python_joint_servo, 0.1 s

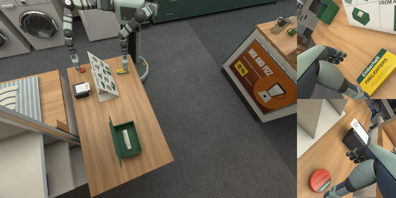R joints 119 63 27 85 17 -12 -80, 536 -432 99, -1 0 -100, 95 31 -1, 81, tips 12 -11 103, 18 88 105, 3 89 105, -11 90 102. L joints 116 -15 43 97 53 13 32, 496 -17 99, 0 -1 -100, -98 -19 0, 81, tips 13 10 103, 17 -89 104, 3 -89 105, -10 -90 103. Torso joints 772. Base. Camera 1336 150 1197, -42 7 -91, -4 99 9
right.servo_j([2.071, 1.107, 0.476, 1.477, 0.295, -0.203, -1.397])
right.gripper.move(0.081)
right.move_thumb(0.012, -0.011, 0.103)
right.move_index(0.018, 0.088, 0.105)
right.move_middle(0.003, 0.089, 0.105)
right.move_ring(-0.011, 0.090, 0.102)
left.servo_j([2.018, -0.267, 0.754, 1.696, 0.926, 0.231, 0.550])
left.gripper.move(0.081)
left.move_thumb(0.013, 0.010, 0.103)
left.move_index(0.017, -0.089, 0.104)
left.move_middle(0.003, -0.089, 0.105)
left.move_ring(-0.010, -0.090, 0.103)
torso.move(0.772)
base.move(0.000, 0.000, 0.000)

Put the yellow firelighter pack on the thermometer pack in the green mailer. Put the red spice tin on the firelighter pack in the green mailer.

right.servo_j([2.075, 1.111, 0.475, 1.483, 0.298, -0.197, -1.399])
right.move_thumb(0.013, -0.010, 0.103)
right.move_index(0.018, 0.089, 0.105)
left.servo_j([1.935, -0.319, 0.815, 1.502, 1.059, 0.149, 0.551])
left.move_thumb(0.013, 0.010, 0.104)
left.move_middle(0.003, -0.088, 0.105)
left.move_ring(-0.010, -0.089, 0.103)
